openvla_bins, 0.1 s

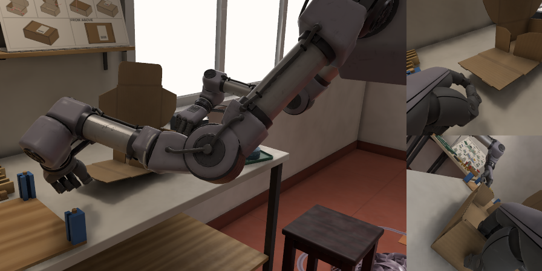R -60 27 1298, -32 94 10, -47 -7 -88, 3, tips 15 38 124, 21 56 124, 5 56 124, -12 44 56, -28 40 51. L -270 135 894, 37 80 48, 55 23 -80, 0, tips 33 -78 94, 26 -110 121, 5 -40 64, -11 -37 58, -27 -36 54. Base. Camera 472, 3 -95 -31

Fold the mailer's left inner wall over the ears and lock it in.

128 128 128 128 128 128 0 128 128 128 128 128 128 128 128 128 128 128 128 128 128 128 129 137 133 130 129 127 0 128 128 128 128 128 128 128 128 128 128 128 128 128 128 128 128 128 128
